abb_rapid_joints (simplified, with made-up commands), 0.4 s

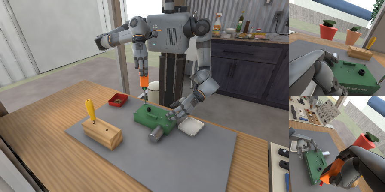R joints 62 43 -54 123 49 -85 58, 523 23 264, -1 0 -100, 90 44 -1, 36, tips 17 19 124, 26 72 125, 6 72 124, -14 43 56. L joints -2 12 3 114 52 -63 23, 551 179 85, 9 -79 -61, -100 -10 -2, 80, tips 17 1 124, 28 -95 125, 6 -95 125, -13 -40 66. Torso joints 667. Camera 1143 325 548, -76 -38 -53, -42 91 -4
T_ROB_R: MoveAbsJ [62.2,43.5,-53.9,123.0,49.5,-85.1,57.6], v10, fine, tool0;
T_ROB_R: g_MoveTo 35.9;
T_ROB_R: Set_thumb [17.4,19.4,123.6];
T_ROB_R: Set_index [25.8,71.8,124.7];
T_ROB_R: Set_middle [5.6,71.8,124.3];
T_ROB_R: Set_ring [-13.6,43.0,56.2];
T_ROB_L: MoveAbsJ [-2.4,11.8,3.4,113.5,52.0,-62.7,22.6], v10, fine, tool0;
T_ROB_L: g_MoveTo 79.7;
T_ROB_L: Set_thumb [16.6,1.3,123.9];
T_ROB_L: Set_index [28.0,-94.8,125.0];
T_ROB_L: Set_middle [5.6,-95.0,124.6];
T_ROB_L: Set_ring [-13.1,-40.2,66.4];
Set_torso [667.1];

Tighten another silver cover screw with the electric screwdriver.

T_ROB_R: MoveAbsJ [61.7,43.8,-55.7,122.5,48.3,-83.2,57.9], v30, fine, tool0;
T_ROB_R: g_MoveTo 20.3;
T_ROB_R: Set_thumb [20.0,51.0,114.5];
T_ROB_R: Set_index [24.8,56.7,120.7];
T_ROB_R: Set_middle [4.6,57.1,119.1];
T_ROB_R: Set_ring [-13.5,43.0,56.1];
T_ROB_L: MoveAbsJ [-2.0,12.0,3.3,112.7,51.9,-63.2,23.1], v10, fine, tool0;
T_ROB_L: g_MoveTo 79.1;
T_ROB_L: Set_thumb [16.8,1.2,123.9];
T_ROB_L: Set_index [27.9,-94.4,125.5];
T_ROB_L: Set_middle [5.6,-94.8,125.1];
T_ROB_L: Set_ring [-13.0,-40.4,66.2];
